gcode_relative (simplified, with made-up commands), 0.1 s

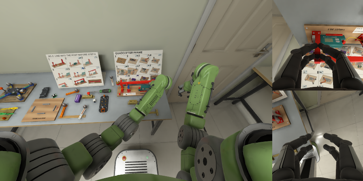R 483 -356 171, 19 -7 -98, -27 -96 1, 32, tips 19 -24 147, 18 24 147, -18 24 147, -18 -24 146. L 599 -164 116, 56 0 -83, -1 100 0, 0, tips 19 8 146, 18 -7 146, -18 -14 146, -18 13 147. Base. Head -2 54. Camera 106 -4 738, 59 -2 -81, -3 -100 0

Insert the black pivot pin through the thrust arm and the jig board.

T1 G91 G1 X0.0 Y0.0 Z0.0 A0.0 B0.0 C0.0 S31.6
T2 G91 G1 X0.0 Y0.0 Z0.0 A0.0 B0.0 C0.0 S21.1
T2 M100 (thumb) 0.0 2.2 0.0
T2 M100 (index) 0.0 -2.8 0.5
T2 M100 (middle) 0.0 -2.1 0.9
T2 M100 (ring) 0.0 2.5 0.5
